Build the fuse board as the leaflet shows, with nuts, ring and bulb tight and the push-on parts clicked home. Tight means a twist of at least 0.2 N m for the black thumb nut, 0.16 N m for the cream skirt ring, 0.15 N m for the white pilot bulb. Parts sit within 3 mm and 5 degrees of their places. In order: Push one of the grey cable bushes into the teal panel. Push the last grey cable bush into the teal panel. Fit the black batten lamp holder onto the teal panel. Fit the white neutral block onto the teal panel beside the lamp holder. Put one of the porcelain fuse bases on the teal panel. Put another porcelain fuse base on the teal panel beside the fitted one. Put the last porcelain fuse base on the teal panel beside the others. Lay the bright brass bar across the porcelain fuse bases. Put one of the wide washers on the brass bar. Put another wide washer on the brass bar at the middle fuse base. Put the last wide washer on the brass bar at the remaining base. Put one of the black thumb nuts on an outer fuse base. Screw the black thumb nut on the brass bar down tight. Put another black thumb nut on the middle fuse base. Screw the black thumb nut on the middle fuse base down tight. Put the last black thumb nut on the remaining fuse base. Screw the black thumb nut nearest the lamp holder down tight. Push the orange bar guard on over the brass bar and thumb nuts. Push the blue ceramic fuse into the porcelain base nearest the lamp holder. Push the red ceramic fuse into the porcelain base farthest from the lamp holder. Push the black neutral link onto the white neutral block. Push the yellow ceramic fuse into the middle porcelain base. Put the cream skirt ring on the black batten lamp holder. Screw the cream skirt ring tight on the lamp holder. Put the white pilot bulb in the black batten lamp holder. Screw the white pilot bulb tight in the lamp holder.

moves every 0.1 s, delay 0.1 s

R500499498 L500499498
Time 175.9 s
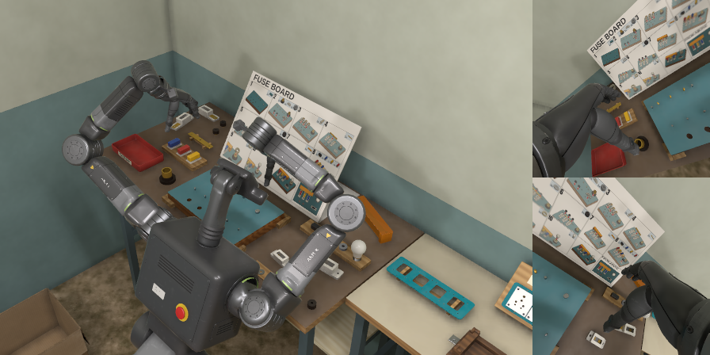C538 R515760587500600500571500571096t515488623i521606624m504606625r487607622l472604602e554744525 L437751643500600500429500429096t515512623i521394624m504394625r487393622l472396602e365755610

R499496498 L499496498
R498490497e497492498 L498490497e497491497
R498483496501500499500e496484495 L498482496501500499500e494482494
R498476495e495477493 L497476495e492474492
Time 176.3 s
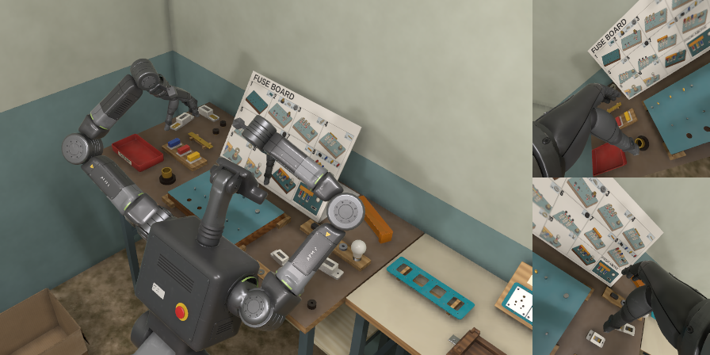C538 R514757587500600500571500571096t515488623i521606624m504606625r487607622l472604602e553743525 L437748642500600500429500429096t515512623i521394624m504394625r487393622l472396602e365754610

R498474496e494475493 L498474496e494469492
R500470498501500500500e492473493 L500470498501500500500e496465491
R501473500e493475493 L501473499e496467492
R501477499e494476493 L501476499e495470493
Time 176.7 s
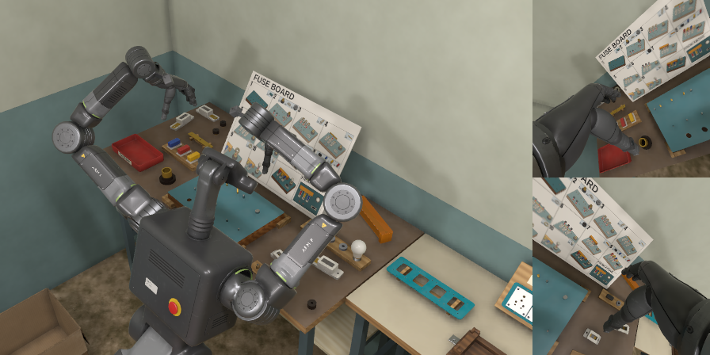C538 R513747585501600501571499571096t515488623i521606624m504606625r487607622l472604602e551732521 L436738641501600501429501429096t515512623i521394624m504394625r487393622l472396602e362741606

R500479499e495477493 L500478499e495472494
R500479499e495478494 L500479499e495474495
R500479499e494478494 L500479499e495473495
R501478499e494477494 L501478499e496472495
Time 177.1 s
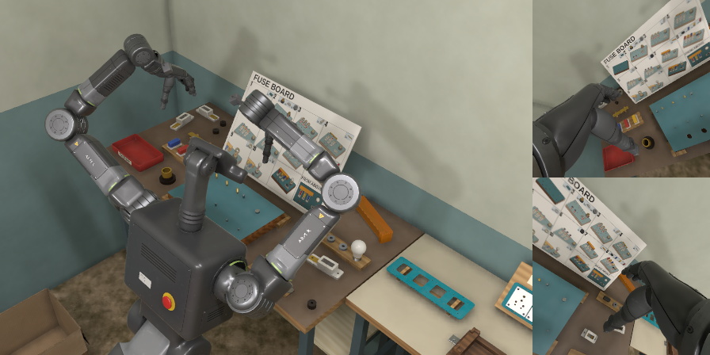C538 R514737586501600501571499571096t515488623i521606624m504606625r487607622l472604602e548722518 L436728641501600501429501429096t515512623i521394624m504394625r487393622l472396602e360729603

R501478499e494477494 L501477499e496472495
R501479499500500500500e495478495 L501478499e497473495
R501480499e495479495 L501479499500500500500e497474496
R501479499e495478495 L501479499e497474496
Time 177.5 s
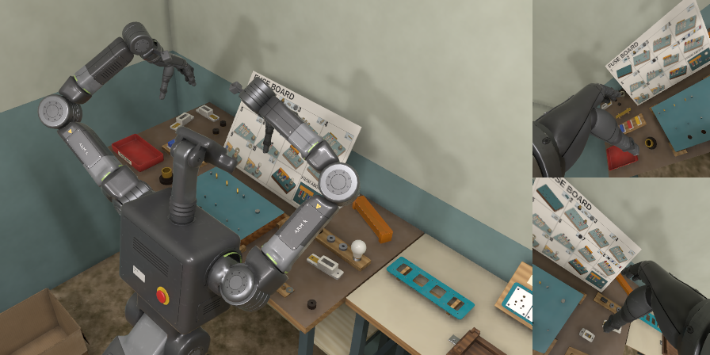C538 R514730586501600501571499571096t515488623i521606624m504606625r487607622l472604602e546713515 L436720642501600501429501429096t515512623i521394624m504394625r487393622l472396602e359717601

R501479499e495478495 L501479500e498473496
R501480500e495478496 L501480500500500500500e498474497
R502481500500500501500e496479496 L502481500e498475498
R502485500e497481496 L502484500500500500500e497476499
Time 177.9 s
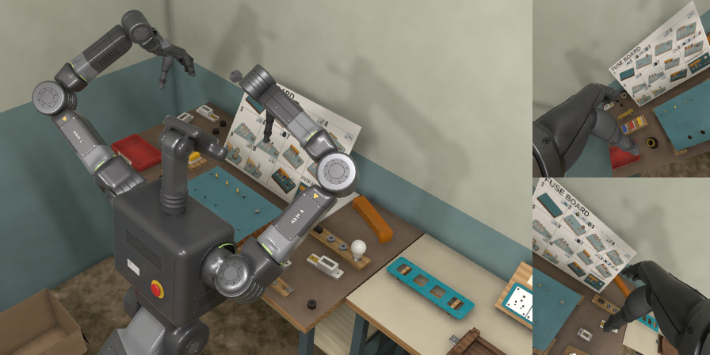C538 R514721586501600501571499571096t515488623i521606624m504606625r487607622l472604602e544704513 L436711642500600501429501429096t515512623i521394624m504394625r487393622l472396602e358705599

R502490500e498486498 L502489500e498483500
R502497500499500500500 L502496500499500500500
hold
L501499500500500500500
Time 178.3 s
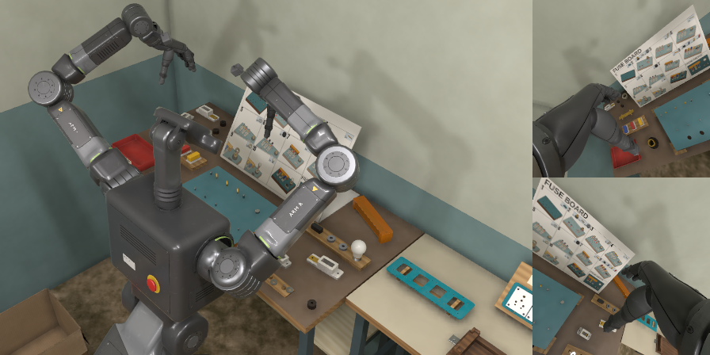C538 R515718587500600499571500571096t515488623i521606624m504606625r487607622l472604602e544699512 L437708642500600500429500429096t515512623i521394624m504394625r487393622l472396602e357698599

hold
hold
hold
hold
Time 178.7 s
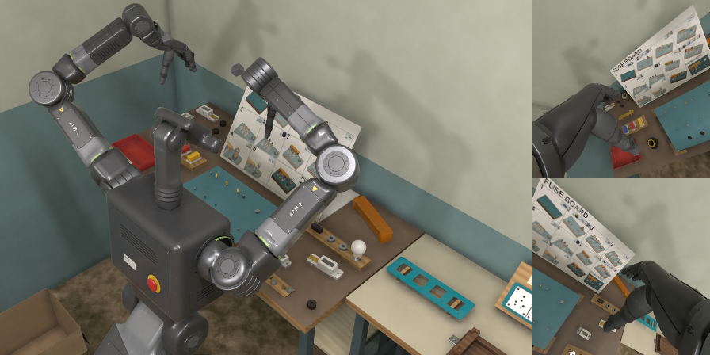C538 R515718587500600499571500571096t515488623i521606624m504606625r487607622l472604602e544699512 L437708643500600500429500429096t515512623i521394624m504394625r487393622l472396602e358698599

R499500499501500502500 L500498499
R498502499501500504500
R497504498500499507500e504502497
R495506497500499510500e506503495
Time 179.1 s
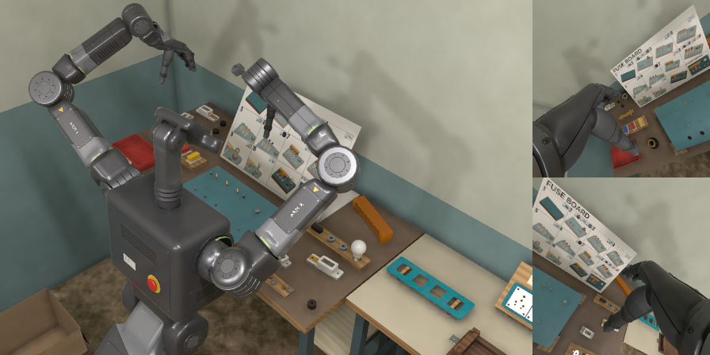C538 R514718587497600500571502571096t515488623i521606624m504606625r487607622l472604602e544700512 L437708643500600500429500429096t515512623i521394624m504394625r487393622l472396602e358698599

R492508496501499513500e508505494
R489509495501499517500e510508493
R488508494500500520500e511510492
R485508493500500523500e513512491
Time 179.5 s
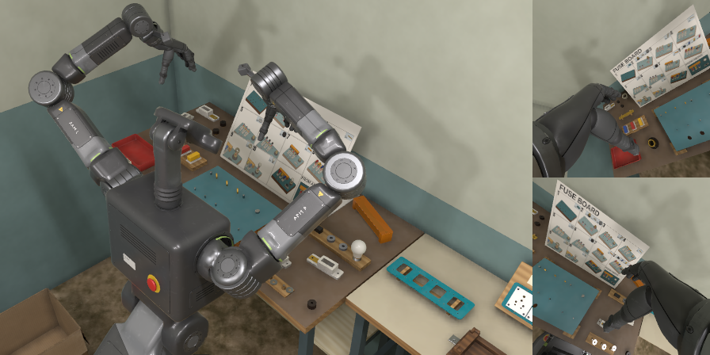C538 R509722586476597501568516572096t515488623i521606624m504606625r487607622l472604602e548702509 L437708643500600500429500429096t515512623i521394624m504394625r487393622l472396602e357698599

R483506492500501526500e514513489
R481503489499502530500e515514486
R480500487498503533500e516517485
R480495486497504536500e516517483
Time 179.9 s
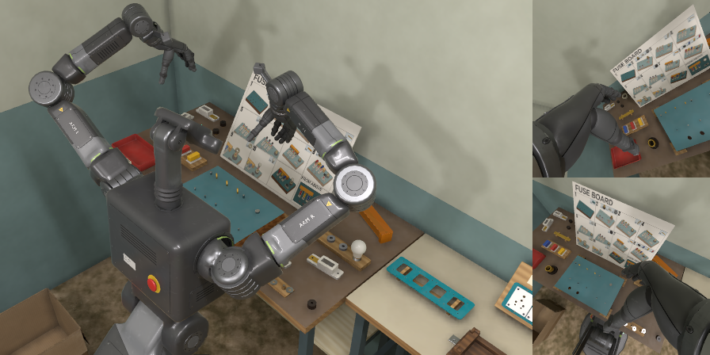C538 R500724582441581501558541570096t515488623i521606624m504606625r487607622l472604602e553707504 L437708643500600500429500429096t515512623i521394624m504394625r487393622l472396602e357698599

R481488485495506539500e516519482
R484482484493508542500e516521480
R488476484491509544500e516522476
R494470485489511546500e515524476
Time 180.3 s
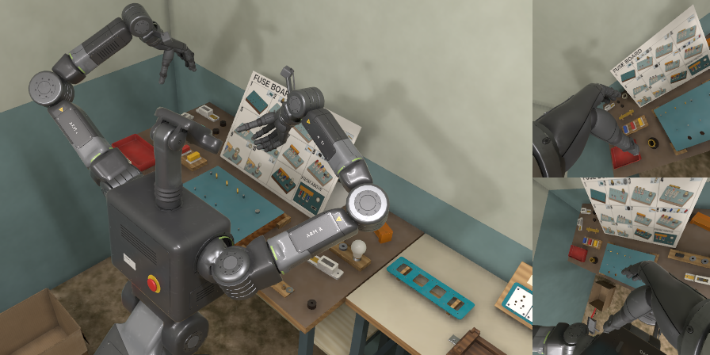C538 R491717577407537505532572562096t515488623i521606624m504606625r487607622l472604602e560715497 L437708643500600500429500429096t515512623i521394624m504394625r487393622l472396602e357698599

R502466486487512548500e514526473
R512462488485512550500e512524472
R522461491482513551500e510523470
R533463494479513553500e508523468
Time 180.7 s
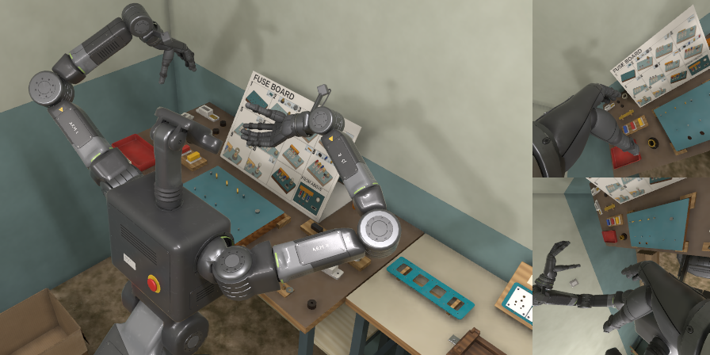C538 R493700573406473521484588545096t515488623i521606624m504606625r487607622l472604602e566724486 L437708643500600500429500429096t515512623i521394624m504394625r487393622l472396602e357698599

R545467497478514554500e506523466
R558471499476515556500e504523463
R570479501475516558500e501520463
R580488502474518559500
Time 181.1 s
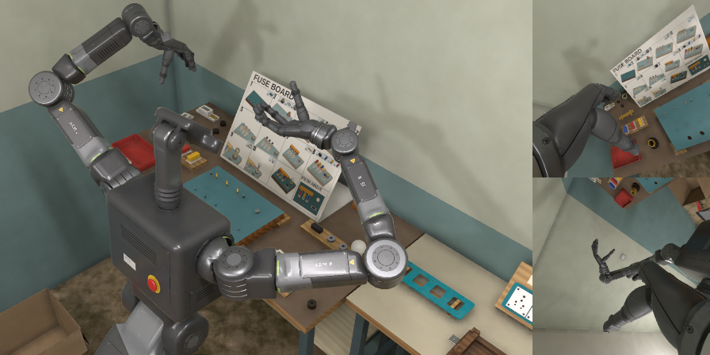C538 R514686573456428553429564528096t515488623i521606624m504606625r487607622l472604602e568733471 L437708643500600500429500429096t515512623i521394624m504394625r487393622l472396602e357698599

R585499500475520559500
R586512494476520558500
R582526488478519556500
R577537482479519555500
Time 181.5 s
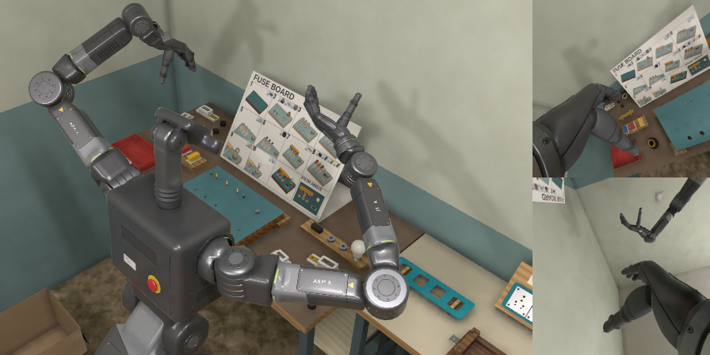C538 R552688573532447578408504540096t515488623i521606624m504606625r487607622l472604602e566739456 L437708642500600500429500429096t515512623i521394624m504394625r487393622l472396602e357698599

R568547476480519554500
R557555469481519553500e487506467
R546560463482519552500e486506469
R535560459483519548500e485503470
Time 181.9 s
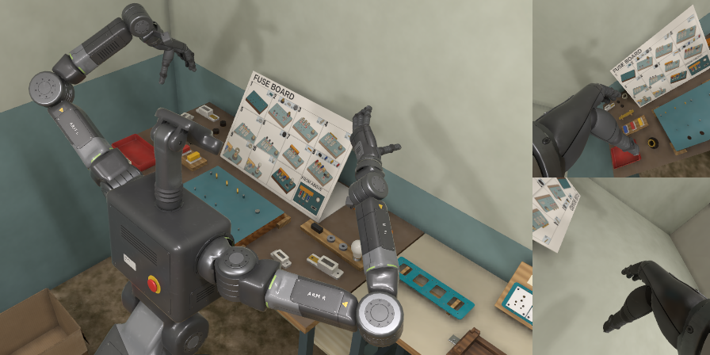C538 R577707564569502573434460563096t515488623i521606624m504606625r487607622l472604602e561742441 L437708642500600500429500429096t515512623i521394624m504394625r487393622l472396602e357699599

R525555455485520544500e484499471
R517552451486521542500
R509545450488521538500
R503539450490521534500
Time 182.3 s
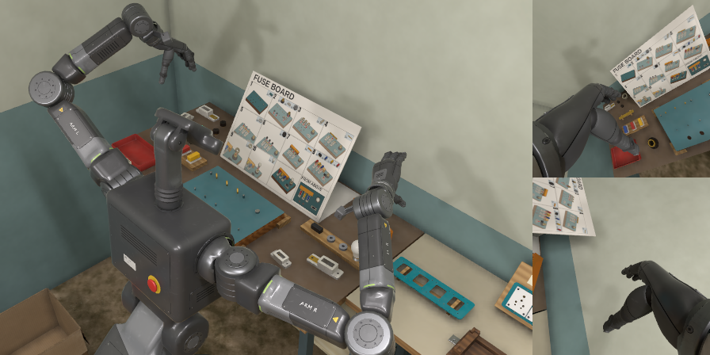C538 R589736542562566543494449586096t515488623i521606624m504606625r487607622l472604602e555742428 L437708642500600500429500429096t515512623i521394624m504394625r487393622l472396602e357698599

R499533452491520531500
R495529454491519528500
R492525457491518525500
R490521460492517522500
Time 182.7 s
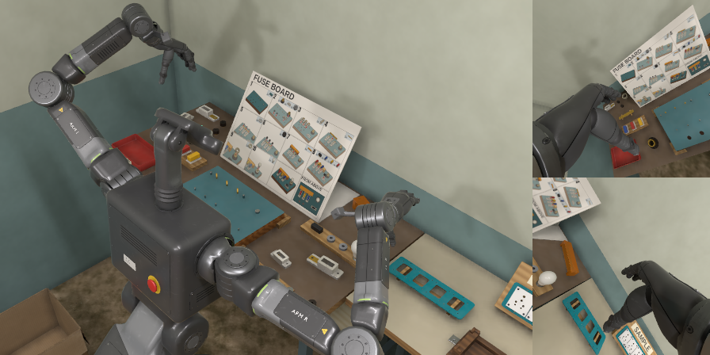C538 R586751521536591520537467587096t515488623i521606624m504606625r487607622l472604602e547743420 L437708642500600500429500429096t515512623i521394624m504394625r487393622l472396602e357699599

R489517465493516519500
R488514469494514517500
R489512474495511514500
R490509478495509512500
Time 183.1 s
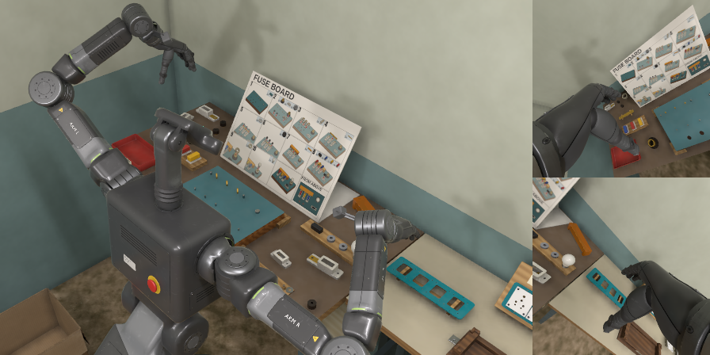C538 R581758506513599506561487578096t515488623i521606624m504606625r487607622l472604602e542743414 L437708642500600500429500429096t515512623i521394624m504394625r487393622l472396602e357699599

R491507482496508510500
R493505487497506507500
R496503492498504504500
R498501497
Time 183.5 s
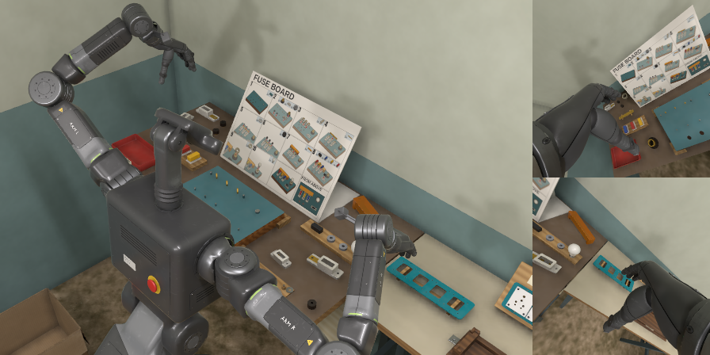C538 R576761499501600501570498571096t515488623i521606624m504606625r487607622l472604602e538742411 L437708642500600500429500429096t515512623i521394624m504394625r487393622l472396602e357699599

R500500500499501501500
hold
hold
hold
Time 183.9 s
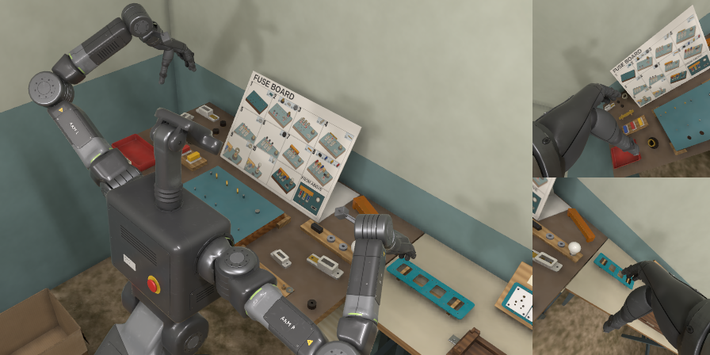C538 R576762498500600500571500570096t515488623i521606624m504606625r487607622l472604602e538742411 L437708642500600500429500429096t515512623i521394624m504394625r487393622l472396602e357699599

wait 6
Li498500500m500512501r500507501l500501500
Li496500500m500543488r500533498l502518507
Li495500500m501558464r502561474l505549500
Lm502542455r502553453l507562474
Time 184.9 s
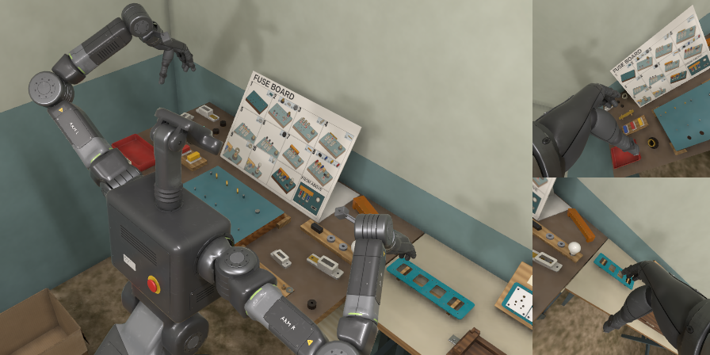C538 R576762498500600500571500570096t515488623i521606624m504606625r487607622l472604602e539742411 L437708642500600500429500429087t515512623i518395624m504427619r487418621l473408607e357698599

R500499501 Li498500500m502518467r504528453l505541454
Lm501504487r502506474l503514463
Lm500502493r500501492l500499483
Lm500500495r500500495l501499493
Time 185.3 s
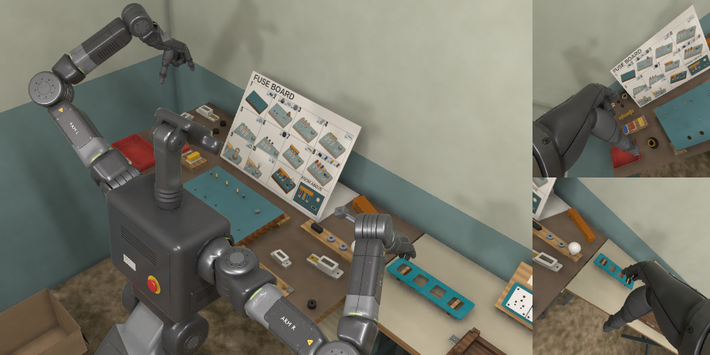C538 R576762498500600500571500570096t515488623i521606624m504606625r487607622l472604602e539742411 L437708642500600500429500429072t515512623i515395624m506457579r490460570l479462565e357699599

R501504501 Lm500500497
R501512501 Lr500500498l500500498
R500522501500499500500 Lr500499499
R500529501e491502492
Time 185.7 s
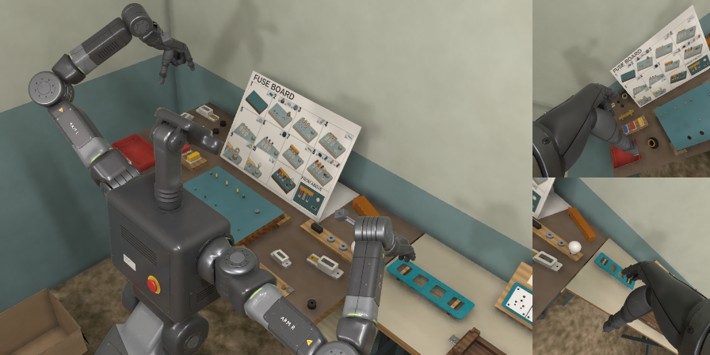C538 R576765499500600500571500571096t515488623i521606624m504606625r487607622l472604602e538742411 L437708642500600500429500429072t515512623i515394624m506457575r490460567l479461560e357698599

R500530500e492503494
R500523501
R500514500
R500506501
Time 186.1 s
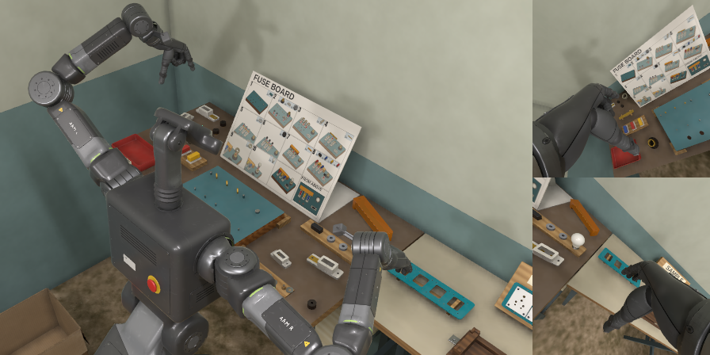C538 R576775499500600500570500571096t515488623i521606624m504606625r487607622l472604602e535743408 L437708642500600500429500429072t515512623i515394624m506457575r490460566l478461560e357698599

hold
hold
hold
B499501496
B495504484
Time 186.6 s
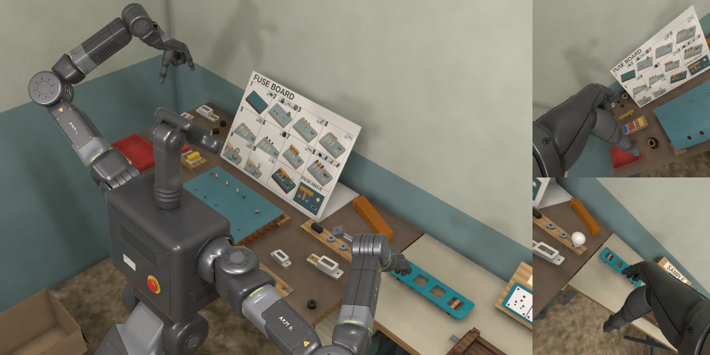C538 R576776499500600500570500571096t515488623i521606624m504606625r487607622l472604602e534743408 L437708642500600500429500429072t515512623i515394624m506457575r490460566l478461560e357698599

B489508467
B483511452
B480514442
B479516437
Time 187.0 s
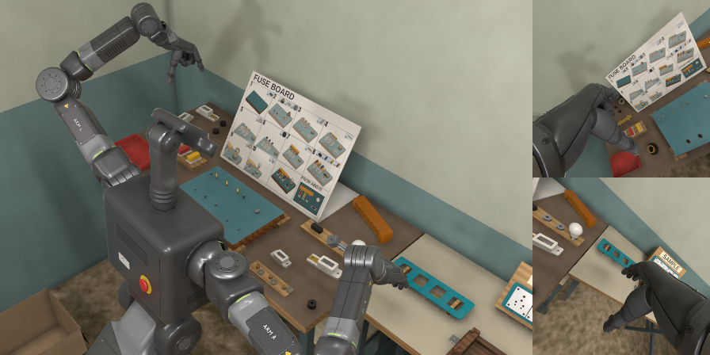C538 R570777486500600500577500564096t515488623i521606624m504606625r487607622l472604602e520743399 L445708641500600500423500436072t515512623i515394624m506457575r490460566l478461560e361698605

B480515439
B483513448
B487509462
B493505478
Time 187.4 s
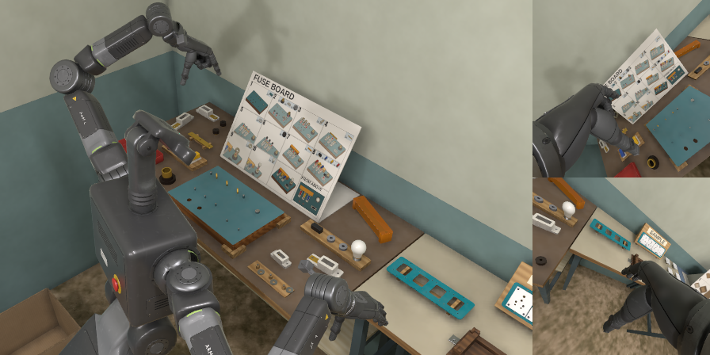C538 R552776461501600500587499550096t515488623i521606624m504606625r487607622l472604602e488743385 L457708637500600500413500451072t515512623i515394624m506457575r490460566l478461560e369698617

hold
hold
hold
hold
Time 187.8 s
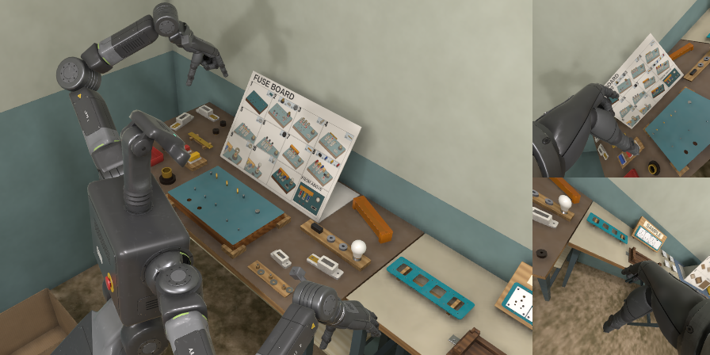C538 R549777457500600500589500546096t515488623i521606624m504606625r487607622l472604602e482743383 L461708636500600500411500454072t515512623i515394624m506457575r490460566l478461560e371698619

hold
hold
hold
hold
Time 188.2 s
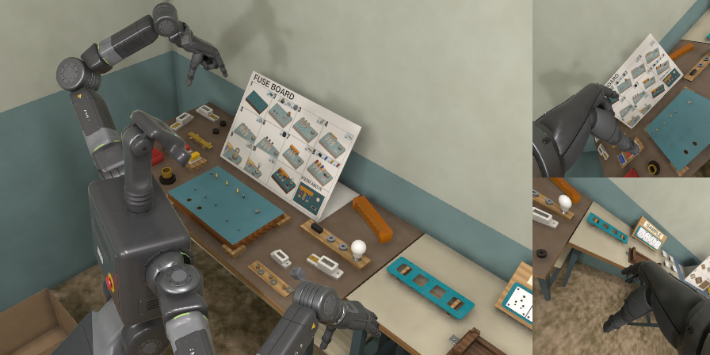C538 R549776457500600500589500546096t515488623i521606624m504606625r487607622l472604602e482743383 L460708636500600500411500454072t515512623i515394624m506457575r490460566l478461560e371698619

L500510500t500497501i500502501
L499523499t500492502i500508502
L497537498t500489501i500512501
L496547498t500488500i500511500
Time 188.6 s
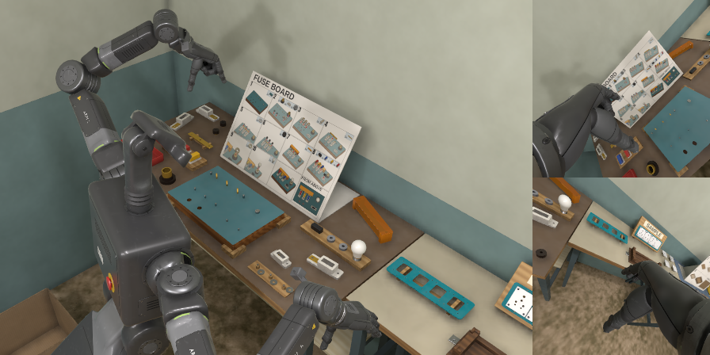C538 R549776457500600500589500546096t515488623i521606624m504606625r487607622l472604602e482743383 L460714635500600500411500454063t515507625i515402626m506457575r490460566l478461560e370701620

L496553498t500491498i500507498
L497555497t500491493i500508490
L499552495t500489485i500512482
L501550494t501490485i501510485
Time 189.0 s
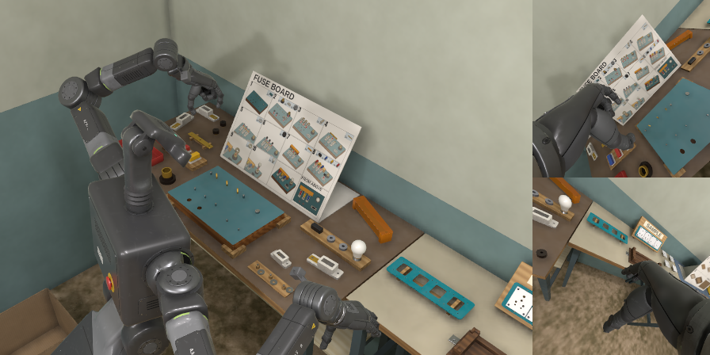C538 R549776457500600500589500546096t515488623i521606624m504606625r487607622l472604602e482743383 L458736634501600500411500454041t516492620i515416620m506457575r490460566l478461560e366719628

L506548492500501501500t501490489i501508492e528578525
L510548490t500496495i500503498e535577518
L514549488500501501500t500497499i500503500e526559507
L519547485t500498499i500502499e513534501
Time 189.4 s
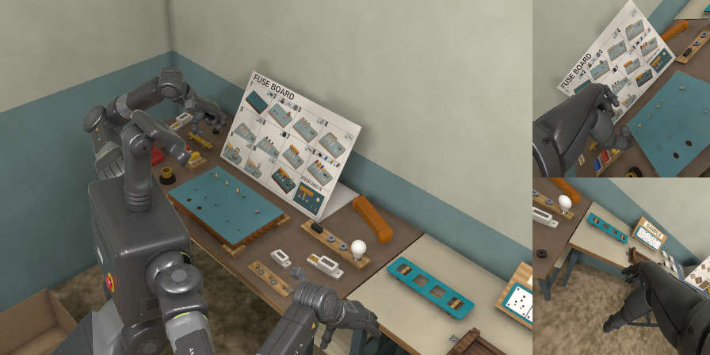C538 R549776457500600500589500546096t515488623i521606624m504606625r487607622l472604602e481743383 L461756630501600500410500455026t516482606i516426607m506457575r490460566l478461560e376750637

L525544481500502501500t500493499i501507498m500500498r500500498l501500498e513521502
L531539478500502500500t500499500i500501500m500500499r500501500l501500500e523516504
L537533476500503500500t501496499i501505499m500500498r500500499l500500499
L542527475500503500500t500502500i499497501m500500501r500500501l500500501
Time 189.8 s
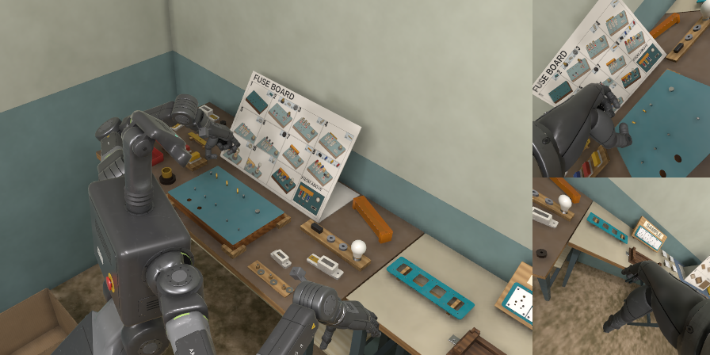C538 R549776457500600500589500546096t515488623i521606624m504606625r487607622l472604602e482743383 L471773622500600500409500458020t516478606i517430607m506457573r490460565l479461559e383761638

L545522473500503500500
L547516472500503500500
L548511472500503500500
L548509473500503499500
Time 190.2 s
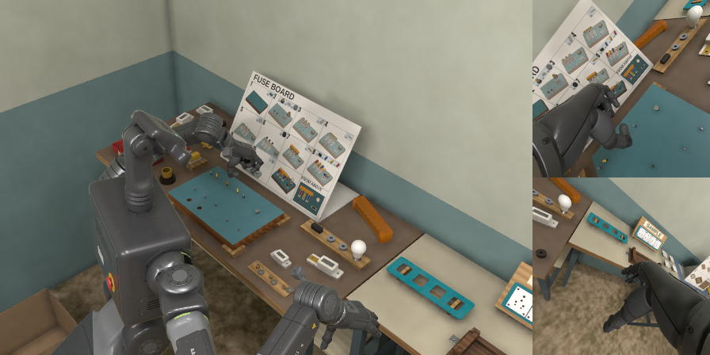C538 R549776457500600500589500546096t515488623i521606624m504606625r487607622l472604602e482743383 L490782610499600500408499462022t516479606i517427607m506457574r490460566l479461560e407774637

L547507473500503499500
L547507473500503500500
L548507473500504500500
L548507473500504499500
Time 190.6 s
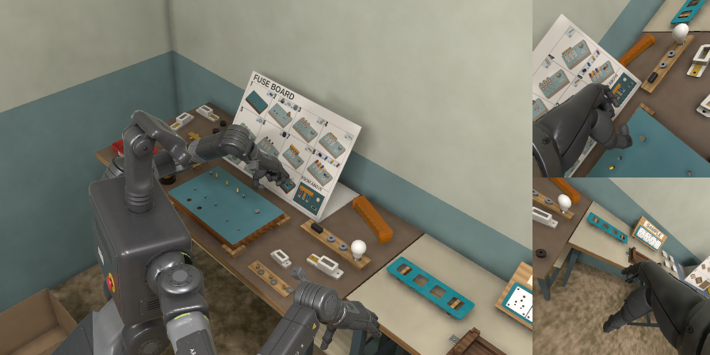C538 R549777457500600500589500546096t515488623i521606624m504606625r487607622l472604602e482743383 L507785600499600500406499465022t516479606i517427607m506457574r490460566l479461560e431779631

L548507473500503499500
L547507473500503499500
L547507473500503499500
L547507474500503499500
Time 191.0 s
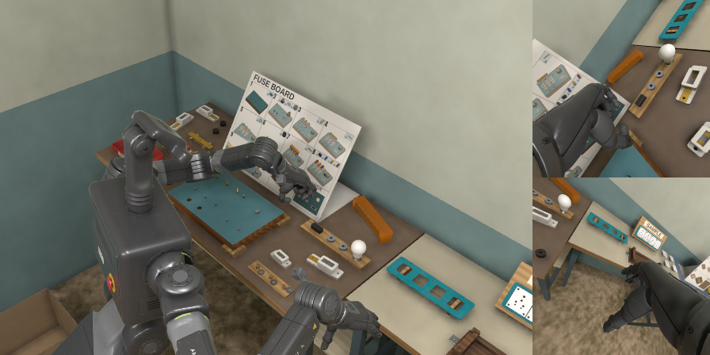C538 R549777457500600500589500546096t515488623i521606624m504606625r487607622l472604602e482743383 L530788587499600500404499471022t516479606i517427607m506457574r490460566l479461560e449779621

L547507475499503499500
L547508474499503499500
L545511475499503499500
L544517476500503499500
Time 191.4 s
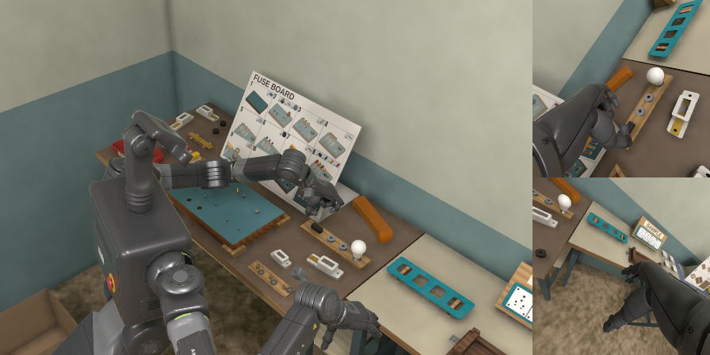C538 R549777457500600500589500546096t515488623i521606624m504606625r487607622l472604602e482743383 L550792575499600500403499475022t516479606i517427607m506457574r490460566l479461560e464777608

L535525481500502499500
L524532487500502499500
L512532494e500509491
L504526499
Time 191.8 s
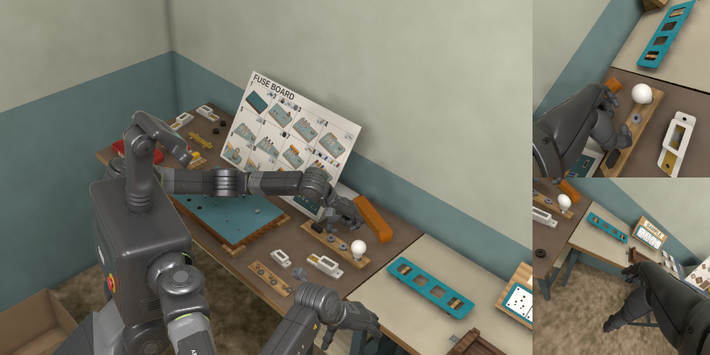C538 R549777457500600500589500546096t515488623i521606624m504606625r487607622l472604602e482743383 L563802567499600501402499479022t516479606i517427607m506457574r490460566l479461560e472777597

L499516502
L498507502
L499501501
hold
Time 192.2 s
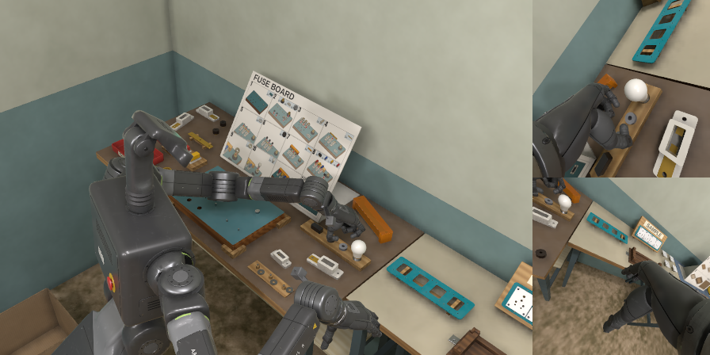C538 R549777457500600500589500546096t515488623i521606624m504606625r487607622l472604602e482743383 L563808567499600501402499479022t516479606i517427607m506457574r490460566l479461560e471779596

hold
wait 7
L498498501
hold
L498498501
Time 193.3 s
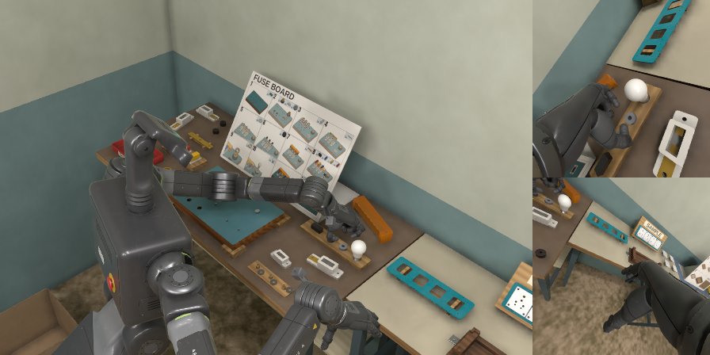C538 R549777457500600500589500546096t515488623i521606624m504606625r487607622l472604602e482743383 L563808567499600500402499478022t516479606i517427607m506457574r490460566l479461560e471779596

hold
hold
hold
L498505499499500499500
L498511497
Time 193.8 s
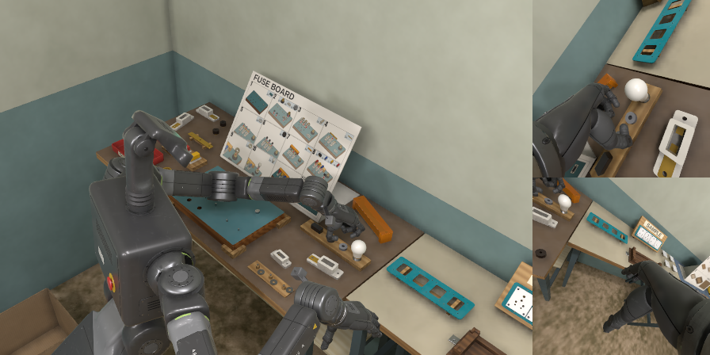C538 R549777457500600500589500546096t515488623i521606624m504606625r487607622l472604602e482743383 L563808567499600500402500478022t516479606i517427607m506457574r490460566l479461560e471779596

L498516497
L499515498
L498514499
L498510500t500498500i500503500
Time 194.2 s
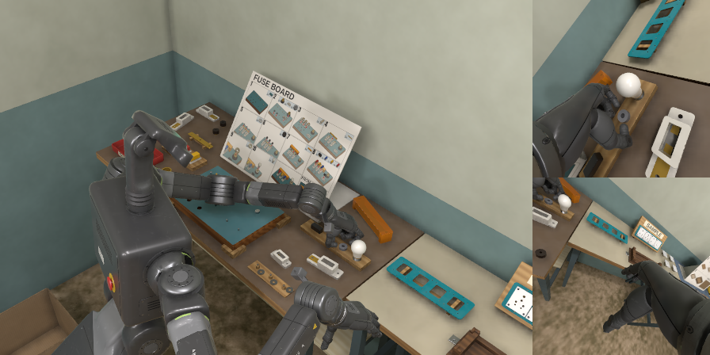C538 R549777457500600500589500546096t515488623i521606624m504606625r487607622l472604602e482743383 L563815566500600499402500478022t516479606i517427607m506457574r490460566l479461560e469783596

L499505501t501495500i501505500
L499501501500501499500
Li501505500
L499499501500499500500t500498500i500505500
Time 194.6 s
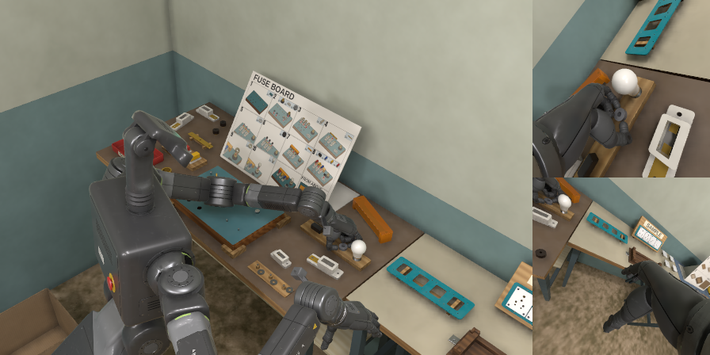C538 R549777457500600500589500546096t515488623i521606624m504606625r487607622l472604602e482743383 L563817566501600500402501479016t517475606i517432607m506457574r490460566l479461560e468784595

Li500505500
L499499500t500498500i500499500
Lt501497500
Lt501496500
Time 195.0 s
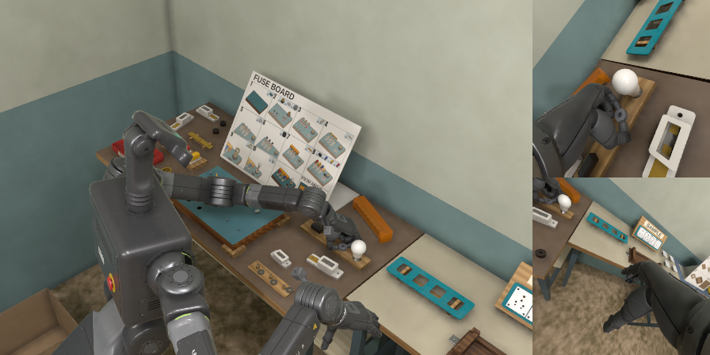C538 R549777457500600500589500546096t515488623i521606624m504606625r487607622l472604602e482743383 L563817566500600500402500478012t517473606i518434608m506457574r490460566l479461560e468784595

Lt500496500
Lt500500499i500502499
Lt500498498i501506498m500500498r500500498l500500498
Lt500495498i501509497m500500497r500500497
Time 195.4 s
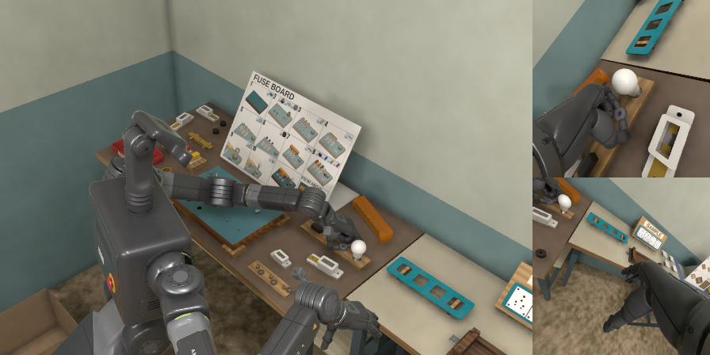C538 R549777457500600500589500546096t515488623i521606624m504606625r487607622l472604602e482743383 L563817566500600500402500478011t517471606i518434607m506457574r490460566l479461559e468784595

Lt501494498i501507498m500500497l501500497
Lt501492498i501507498m500500497r500500497
Lm500500497r500500497l501499497
L499493500t501492497m500500497r500500497
